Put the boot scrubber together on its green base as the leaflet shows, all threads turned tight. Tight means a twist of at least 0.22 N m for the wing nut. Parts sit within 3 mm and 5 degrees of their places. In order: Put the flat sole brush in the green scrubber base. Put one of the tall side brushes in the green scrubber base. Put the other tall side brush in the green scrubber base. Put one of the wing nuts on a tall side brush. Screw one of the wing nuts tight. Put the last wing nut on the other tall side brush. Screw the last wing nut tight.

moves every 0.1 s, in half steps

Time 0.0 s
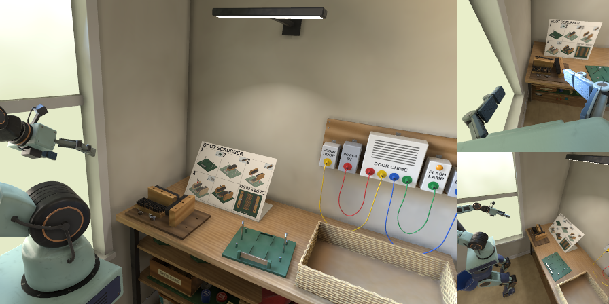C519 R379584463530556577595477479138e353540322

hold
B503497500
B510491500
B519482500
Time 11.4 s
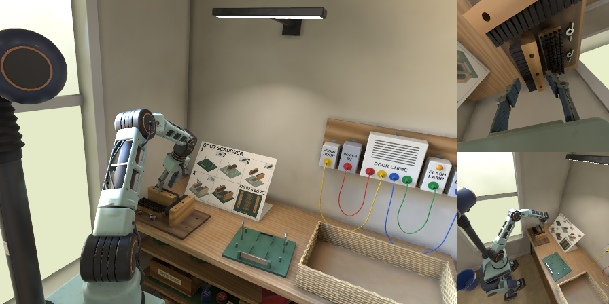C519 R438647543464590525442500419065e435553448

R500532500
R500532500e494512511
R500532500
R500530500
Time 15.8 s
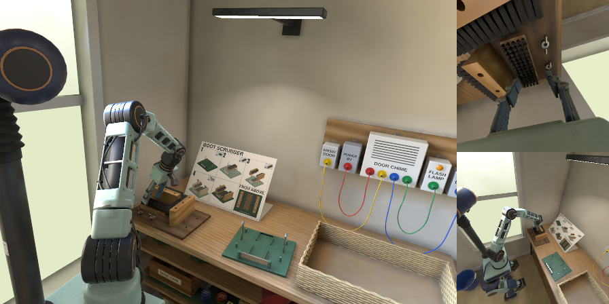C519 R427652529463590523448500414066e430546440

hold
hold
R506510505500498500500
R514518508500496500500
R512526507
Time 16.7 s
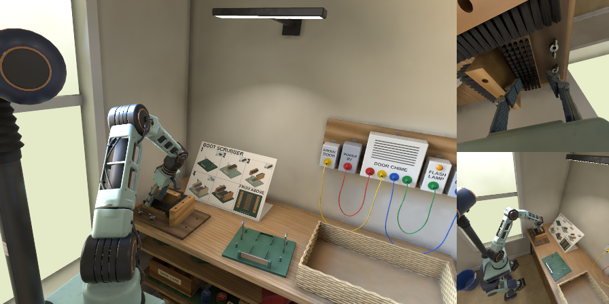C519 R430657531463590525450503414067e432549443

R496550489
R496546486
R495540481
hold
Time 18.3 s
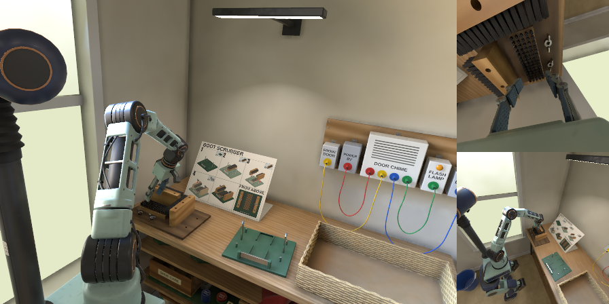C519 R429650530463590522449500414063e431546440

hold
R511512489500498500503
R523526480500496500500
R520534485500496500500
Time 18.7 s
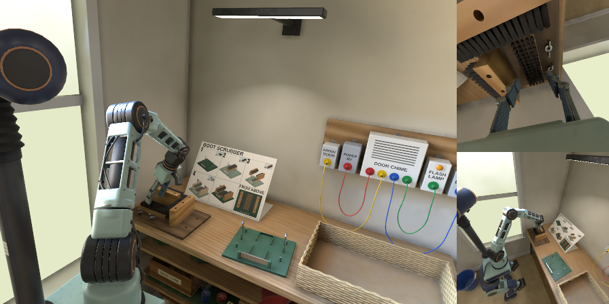C519 R432652528462590522451500413067e432546440

R508538493
R502538497
R501532498
R500528500
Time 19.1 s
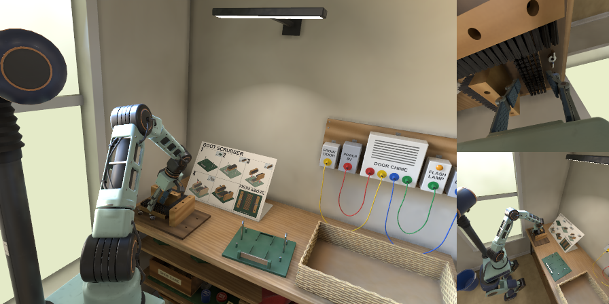C519 R433660527462590521452500413067e434548443

R500528500
R500518500
hold
hold
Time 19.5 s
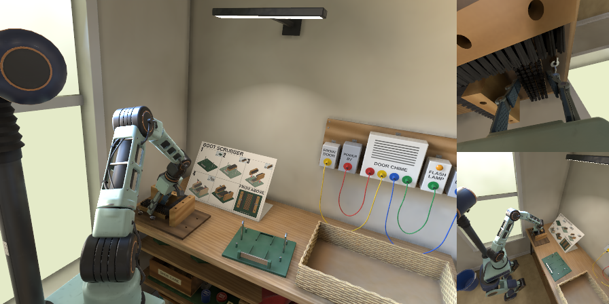C519 R433664527462590521452500413067e434550445

R500500500500500500476
hold
hold
hold
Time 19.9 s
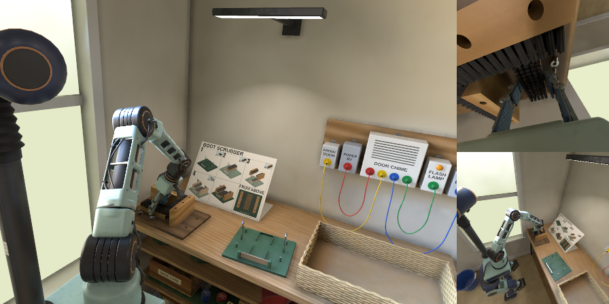C519 R433664527462590521452500412053e434550445

hold
hold
R500472500
R502444501500502500500
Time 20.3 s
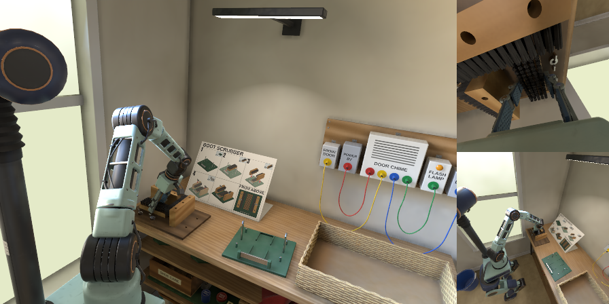C519 R433660527462590521451500413053e434549444

R503420500499508502500e488472467
R509414495499516502500
R532416485499528502500
R558424472498538503500
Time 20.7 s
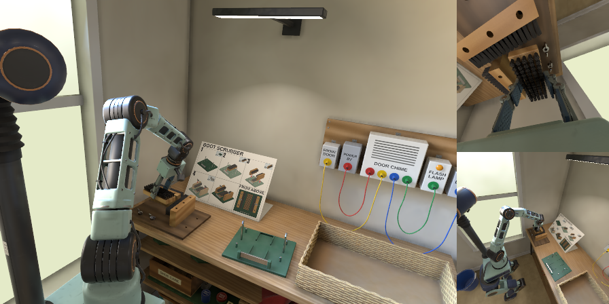C519 R438642525465590527437499422053e433541434

R577446464496536505500
R589462458498532503500
R593478456499528504500
R594484455499526504500e519488476
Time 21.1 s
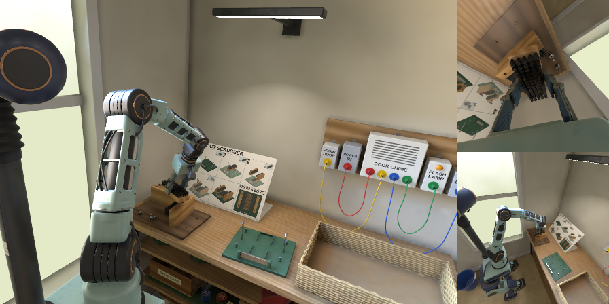C519 R457635516469589534421496439053e438535424

R596492456499526502500
R594496455497526500500
R596496456499526502500
R597496454498528503500
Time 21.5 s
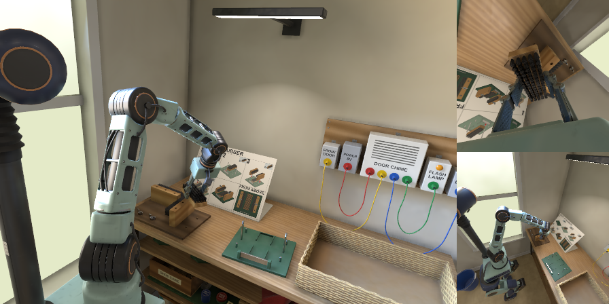C519 R479633506475589538410494456053e442533420

R597494454498528503500
R594494455500526503500
R594496455502528501500e518502499
R594496455500528503500
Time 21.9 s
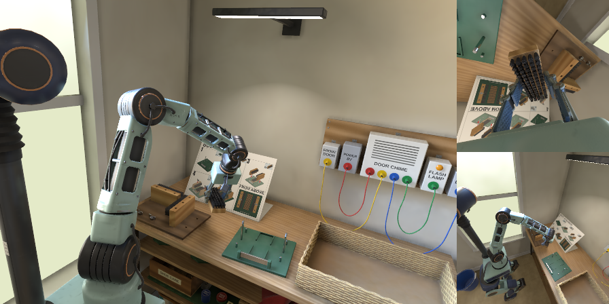C519 R500632496481588543403491476053e447533419

R594496455499528502500
R597498454499528502500
R596500456502528501500
R596504456502530501500
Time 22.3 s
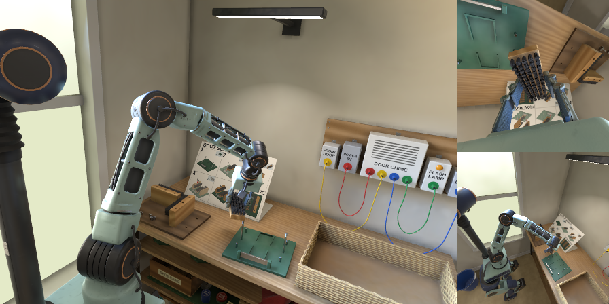C519 R521632486489588547401489497053e454535420

R593516456500532503500e535518520
R586530459500534503500e536522526
R578554462500538503500
R562570470503538502500
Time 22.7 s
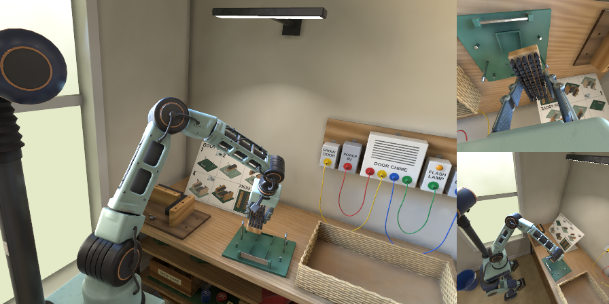C519 R540641477499587549404486523053e462540426

R540578481502534501500
R521578489502530501500
R505560497500518500500
R498540499
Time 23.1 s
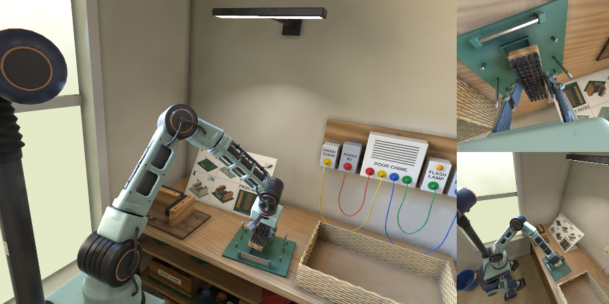C519 R544656475507587549409485540053e467544430

R500518500
R500506500500502500500e498506509
hold
R497498500
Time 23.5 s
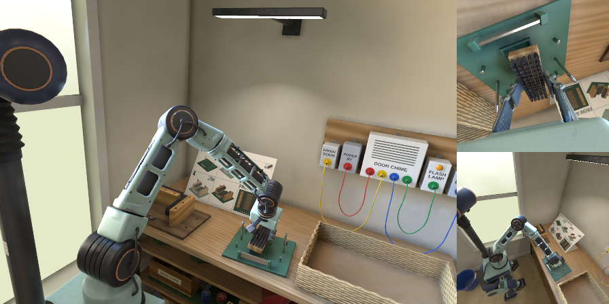C519 R544658475508587549410485540053e467546431

hold
hold
hold
R507510501501498498500
R513520500501496498500
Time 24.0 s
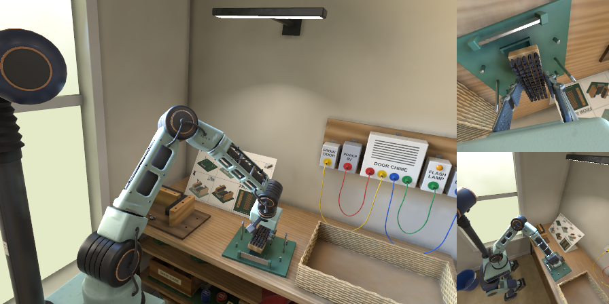C519 R544658475508587549409485540053e468546432

R511522499
R504516498
R497508498
R497504495
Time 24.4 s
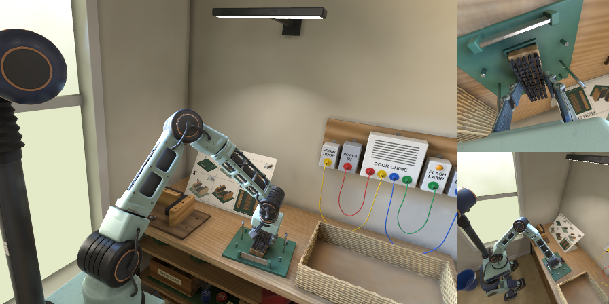C519 R545662475507587550409485539053e471548433

R498502496496500502500
R501504498492498504500
R503504500492498504500
R504502498497500500500
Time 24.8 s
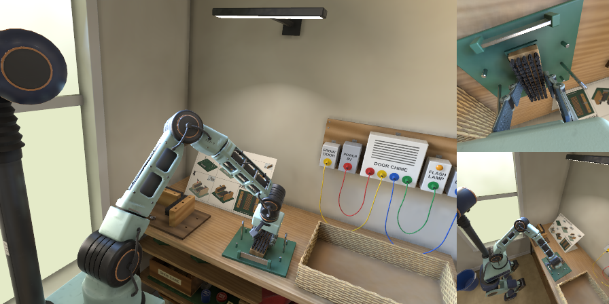C519 R545663475505589546409485539053e471549434

R502502497496500492500
R500504500492500484500
R496506502491500483500
R496508502494500485500
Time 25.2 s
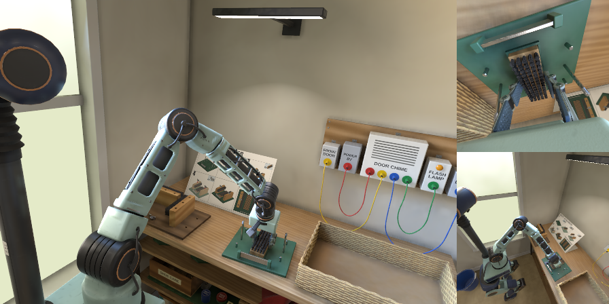C519 R545664475514590542408496539053e466548435

hold
hold
hold
R500500500500500500500
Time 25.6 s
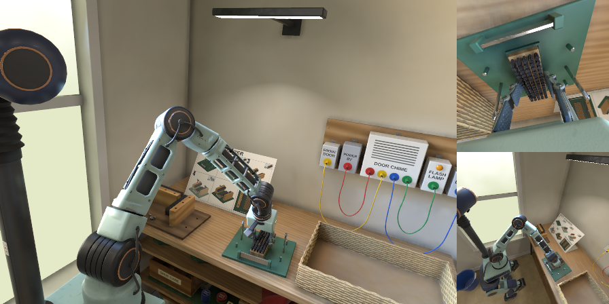C519 R545664475517590541408499540053e465547435

hold
hold
hold
R500500500500500500513
hold
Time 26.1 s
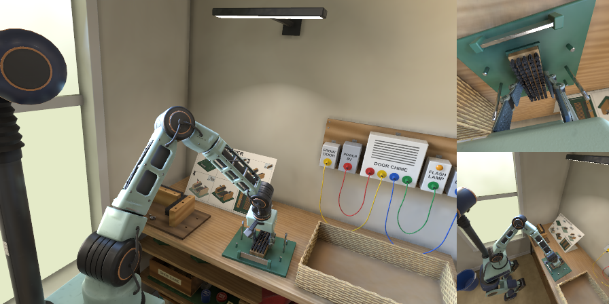C519 R545664475517590541408500540053e465547435

hold
hold
hold
hold
R500476500
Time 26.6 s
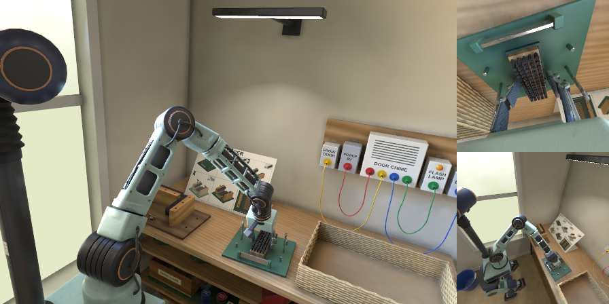C519 R545664475517590541408500540066e465547435

R498446503
R489420507
R476412511
R460414522e441466471
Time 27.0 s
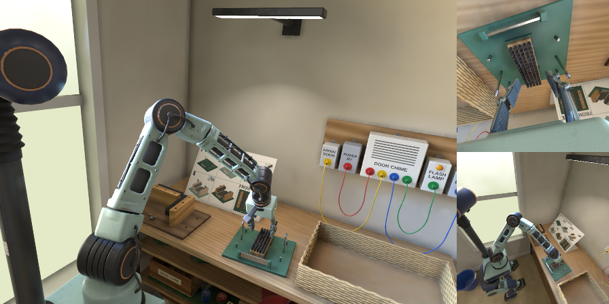C519 R543649476517590541408500540066e457540429

R442424531
R428442540499502502500
R417456544
R413476546
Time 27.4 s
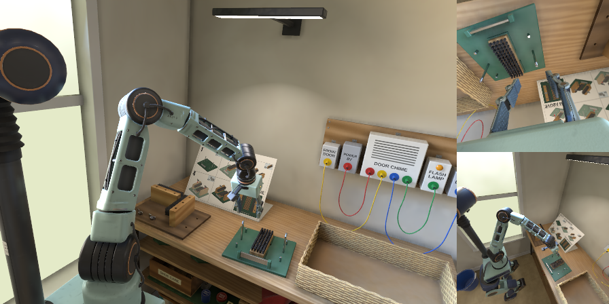C519 R527635484518590540409500541066e444534421

R410486546e447488476
R407494546
R408498549
R408500549
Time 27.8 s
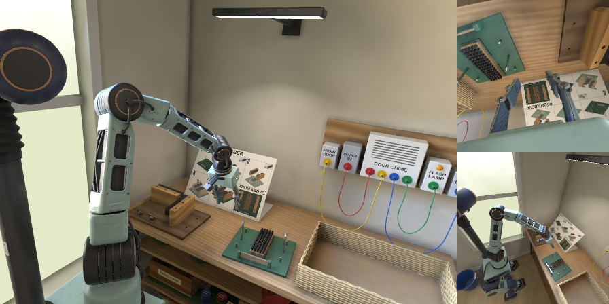C519 R507633495518590540409499541066e433532416

R409500548498500499500e451502497
R407500546e448506502
R409500548e451508504
R409500548500502503500e451512507
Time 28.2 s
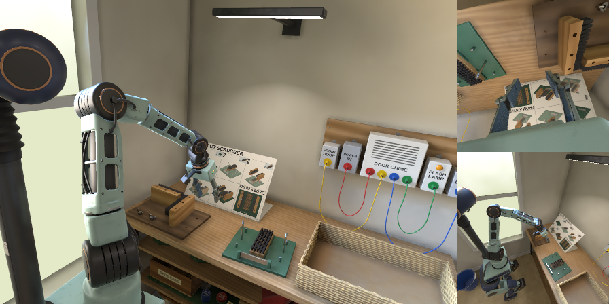C519 R487633505518590540409500541066e422533416

R409502548e449516510
R410508546500500500500
R413516546
R426526539500500500500
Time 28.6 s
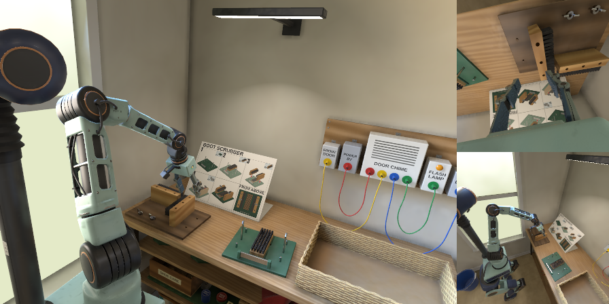C519 R467635515518590540409500542066e411537419

R444536529
R470536515
R492534504
R500520500
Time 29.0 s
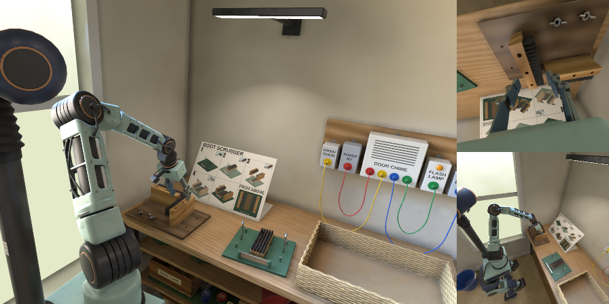C519 R459642519518590539409500542066e407541423

R500506500
hold
hold
hold
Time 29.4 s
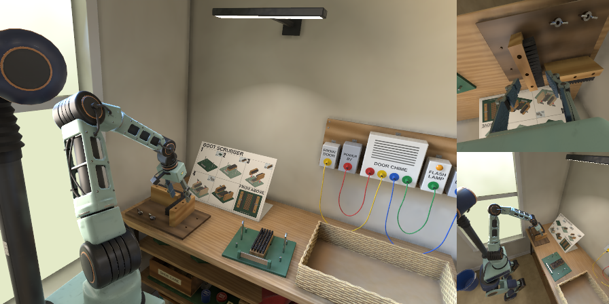C519 R459643519518590540409500542066e407541423

R502516501
R502530501
R502538501
R498536499
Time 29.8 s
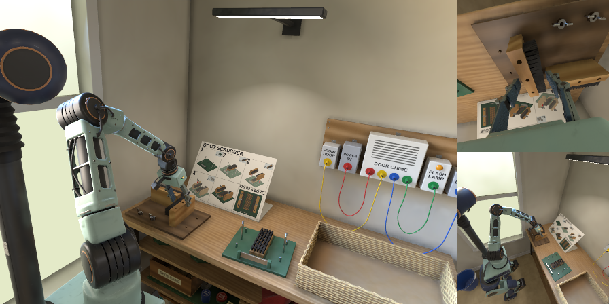C519 R459650519518590540409500542066e408542426

R498532499
R499530502
R500518500
R500506500
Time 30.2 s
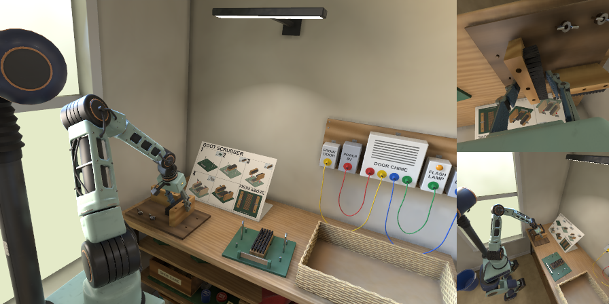C519 R459655519518590540409500542066e408543428

hold
R500500500
R500500500500500500476
hold
hold
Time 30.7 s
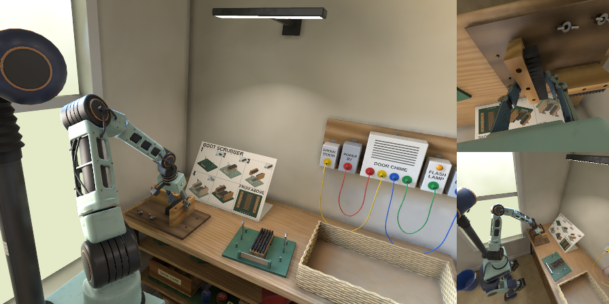C519 R459655519518590540409500542054e409543428

hold
hold
hold
R501474498e489498489
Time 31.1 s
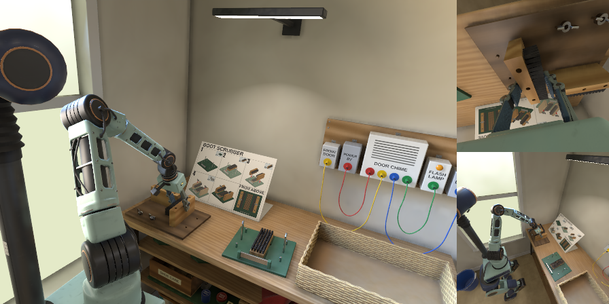C519 R459655519518590540409500542053e409543428

R508448496
R532434485
R557436473
R574446464
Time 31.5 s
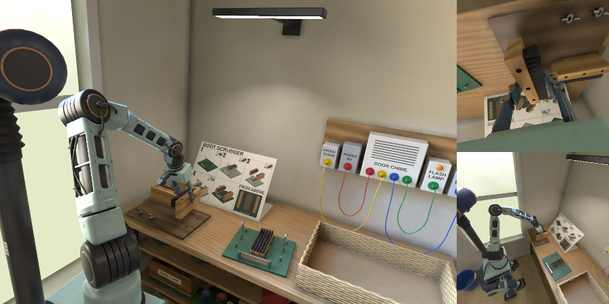C519 R468641515518590540409500542053e411539422

R582456458
R586470456
R586476456e543484488
R589478455498498499500e540488491
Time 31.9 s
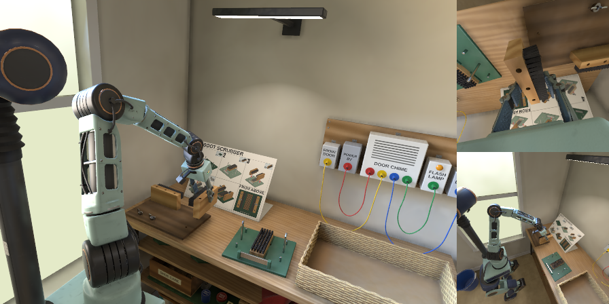C519 R487634505518590540409500541053e422534417

R589480455e541490494
R590480457
R588480457
R589480455
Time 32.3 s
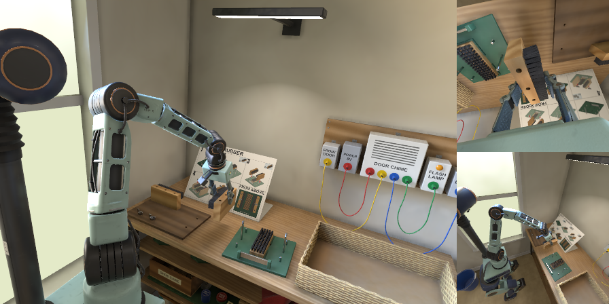C519 R507630496518590539409500541053e431532416

R590480454
R589482455e537506511
R590482457e538508517
R589482455e539510518
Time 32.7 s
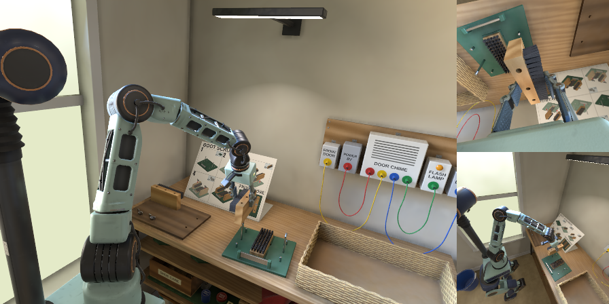C519 R526626486517590539409500541053e440533419

R590480454e544512519
R589482455501500498500e548514520
R589484455
R593490454
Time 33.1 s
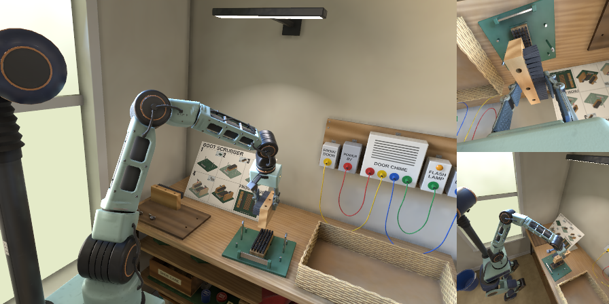C519 R544623477517590539409500540053e451536423

R588496457
R573510463500500497500
R556524471
R531532484
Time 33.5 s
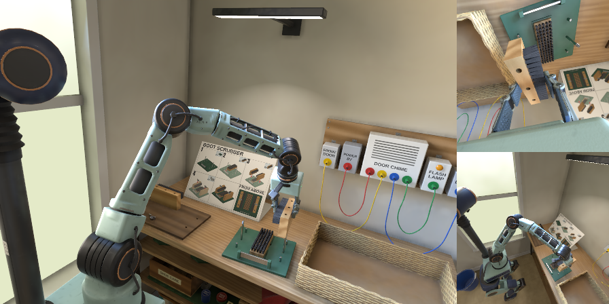C519 R561627469518590539408501540053e464541427

R509530495e510512513
R497516500
hold
hold
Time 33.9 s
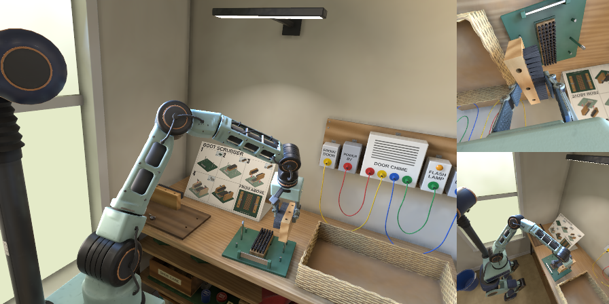C519 R561630468518590539408501540053e465543428

R500498500
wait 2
R500500500
R502506501502500501500
R503510500
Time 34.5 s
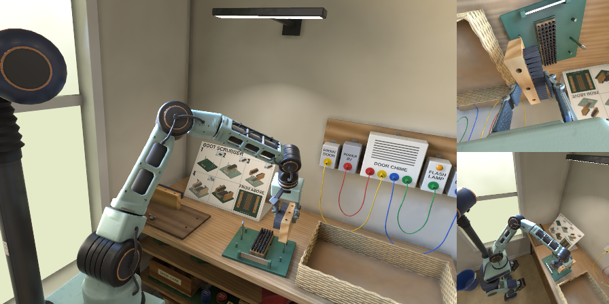C519 R562631469518590539408500540053e465543429

R501510498
R498510499
R499510502
R500510500
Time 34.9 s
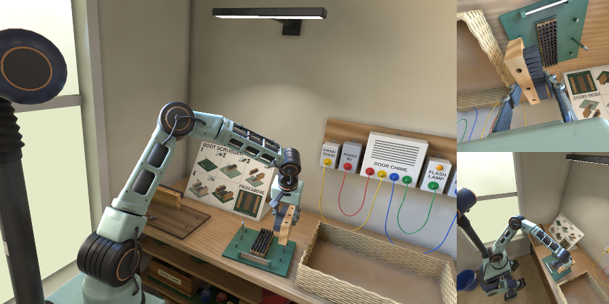C519 R562634469518590539408500540053e466543429

R498510499
R500510500
R500506500
hold
